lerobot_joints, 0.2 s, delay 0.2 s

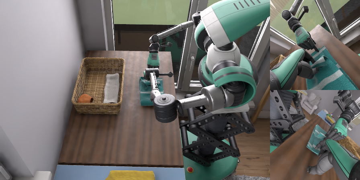R joints -8 73 -4 115 112 -64 -80, 340 -256 21, 0 14 -99, 0 99 14, 44, tips 15 6 125, 15 87 125, 6 43 75, -10 40 66, -21 39 60. L joints 92 19 -105 104 82 -37 -3, 365 -136 46, 1 -3 -100, -1 100 -3, 0, tips 14 -38 123, 17 -54 124, 6 -45 62, -10 -43 56, -22 -42 51. Torso joints 227. Base. Camera 447 965 1141, 2 -69 -72, -100 -2 0
{"right_j1.pos": -8.1, "right_j2.pos": 73.4, "right_j3.pos": -3.6, "right_j4.pos": 115.2, "right_j5.pos": 111.6, "right_j6.pos": -64.5, "right_j7.pos": -79.6, "right_grip.pos": 46, "right_thumb_x.pos": 15.0, "right_thumb_y.pos": 5.9, "right_thumb_z.pos": 124.6, "right_index_x.pos": 15.3, "right_index_y.pos": 87.1, "right_index_z.pos": 125.1, "right_middle_x.pos": 6.0, "right_middle_y.pos": 43.5, "right_middle_z.pos": 74.7, "right_ring_x.pos": -9.9, "right_ring_y.pos": 39.7, "right_ring_z.pos": 65.9, "right_little_x.pos": -21.3, "right_little_y.pos": 38.6, "right_little_z.pos": 59.9, "left_j1.pos": 92.4, "left_j2.pos": 18.8, "left_j3.pos": -104.9, "left_j4.pos": 104.1, "left_j5.pos": 82.1, "left_j6.pos": -36.6, "left_j7.pos": -3.5, "left_grip.pos": 0, "left_thumb_x.pos": 14.2, "left_thumb_y.pos": -37.9, "left_thumb_z.pos": 122.9, "left_index_x.pos": 16.8, "left_index_y.pos": -53.6, "left_index_z.pos": 124.0, "left_middle_x.pos": 6.5, "left_middle_y.pos": -45.0, "left_middle_z.pos": 62.4, "left_ring_x.pos": -9.9, "left_ring_y.pos": -43.2, "left_ring_z.pos": 56.1, "left_little_x.pos": -21.6, "left_little_y.pos": -42.2, "left_little_z.pos": 50.5, "t1.pos": 227.3, "forward.pos": 0.0, "left.pos": 0.0, "turn_left.pos": 0.0}

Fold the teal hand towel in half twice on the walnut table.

{"right_j1.pos": -15.0, "right_j2.pos": 74.9, "right_j3.pos": 1.4, "right_j4.pos": 117.5, "right_j5.pos": 112.5, "right_j6.pos": -62.6, "right_j7.pos": -80.0, "right_grip.pos": 46, "right_thumb_x.pos": 15.1, "right_thumb_y.pos": 6.7, "right_thumb_z.pos": 124.7, "right_index_x.pos": 15.3, "right_index_y.pos": 87.0, "right_index_z.pos": 125.1, "right_middle_x.pos": 6.0, "right_middle_y.pos": 43.5, "right_middle_z.pos": 75.1, "right_ring_x.pos": -10.0, "right_ring_y.pos": 39.5, "right_ring_z.pos": 66.1, "right_little_x.pos": -21.0, "right_little_y.pos": 38.7, "right_little_z.pos": 60.1, "left_j1.pos": 92.4, "left_j2.pos": 18.8, "left_j3.pos": -104.9, "left_j4.pos": 104.1, "left_j5.pos": 82.1, "left_j6.pos": -36.6, "left_j7.pos": -3.4, "left_grip.pos": 0, "left_thumb_x.pos": 17.2, "left_thumb_y.pos": -53.4, "left_thumb_z.pos": 117.0, "left_index_x.pos": 19.5, "left_index_y.pos": -38.5, "left_index_z.pos": 117.5, "left_middle_x.pos": 6.4, "left_middle_y.pos": -45.0, "left_middle_z.pos": 62.8, "left_ring_x.pos": -9.9, "left_ring_y.pos": -43.0, "left_ring_z.pos": 56.3, "left_little_x.pos": -21.3, "left_little_y.pos": -42.2, "left_little_z.pos": 50.4, "t1.pos": 227.3, "forward.pos": 0.0, "left.pos": 0.2, "turn_left.pos": 0.0}
